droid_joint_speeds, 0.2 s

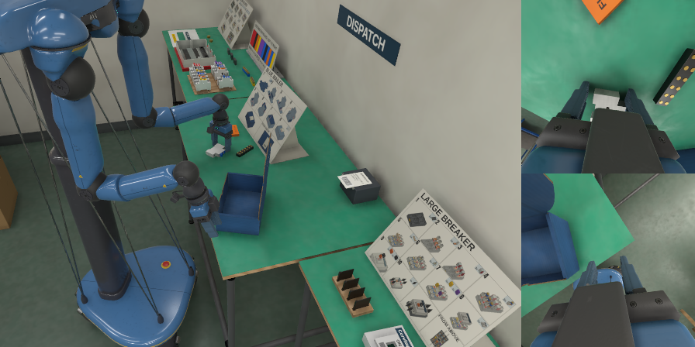R joints 3 -10 124 1 -94 -2, 434 -230 136, 34 0 -94, -2 -100 0, 44. L joints 34 -7 102 0 -95 25, 337 391 14, 0 0 -100, 86 -51 0, 68. Torso joints 799. Base. Camera 639 -1104 1076, -6 78 -63, 99 11 4

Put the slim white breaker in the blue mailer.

[0.00, 0.00, 0.00, 0.00, 0.00, 0.00, 0.53, 0.02, -0.01, 0.02, 0.00, -0.01, -0.02, 0.28, 0.000, 0.000, 0.000, 0.00]
